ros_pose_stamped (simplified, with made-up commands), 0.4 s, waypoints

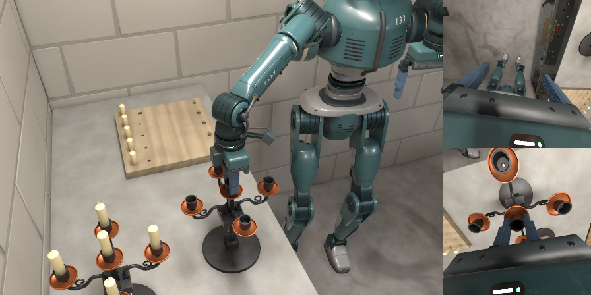R 526 -483 1105, 3 0 -100, 98 20 3, 28. L 416 -3 1257, 0 0 -100, 0 -100 0, 110. Base. Camera 1214 -563 1780, -77 7 -63, 10 99 -2
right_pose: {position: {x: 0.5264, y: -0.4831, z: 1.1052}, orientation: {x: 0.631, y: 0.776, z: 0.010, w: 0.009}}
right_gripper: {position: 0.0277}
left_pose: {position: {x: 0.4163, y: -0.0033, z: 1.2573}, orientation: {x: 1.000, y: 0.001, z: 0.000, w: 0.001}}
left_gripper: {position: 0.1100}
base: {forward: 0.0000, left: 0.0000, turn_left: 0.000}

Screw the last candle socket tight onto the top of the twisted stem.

right_pose: {position: {x: 0.5263, y: -0.4839, z: 1.1042}, orientation: {x: 0.709, y: 0.705, z: 0.009, w: 0.010}}
right_gripper: {position: 0.0000}
left_pose: {position: {x: 0.4167, y: -0.0037, z: 1.2573}, orientation: {x: 1.000, y: 0.001, z: 0.000, w: 0.000}}
